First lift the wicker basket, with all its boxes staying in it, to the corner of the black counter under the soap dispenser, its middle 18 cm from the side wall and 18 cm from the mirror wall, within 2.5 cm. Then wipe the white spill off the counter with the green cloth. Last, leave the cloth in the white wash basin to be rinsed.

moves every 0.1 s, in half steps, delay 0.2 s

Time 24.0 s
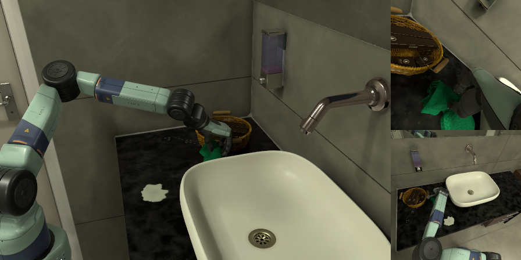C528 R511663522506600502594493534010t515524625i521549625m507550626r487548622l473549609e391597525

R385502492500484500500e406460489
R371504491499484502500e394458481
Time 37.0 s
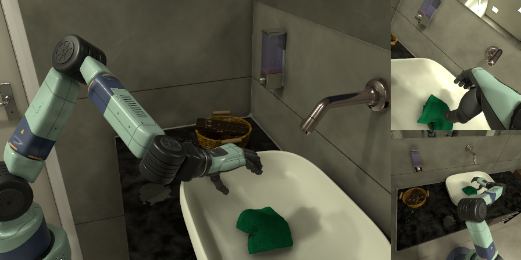C528 R517629435539589524575454548068t515505624i521588626m504588626r488589621l473587610e424567477

hold
hold
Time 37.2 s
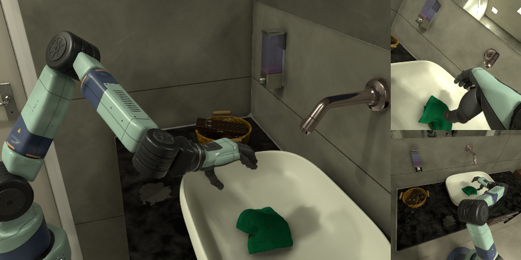C528 R515626435539589524575454548068t515505624i521588626m504588626r488589621l473587610e420564477

hold
hold
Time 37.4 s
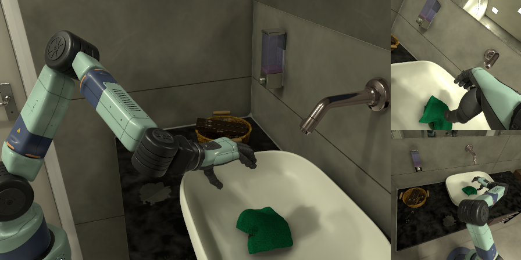C528 R515626435538589524575454548068t515505624i521588626m504588626r488589621l473587610e420564477

hold
hold
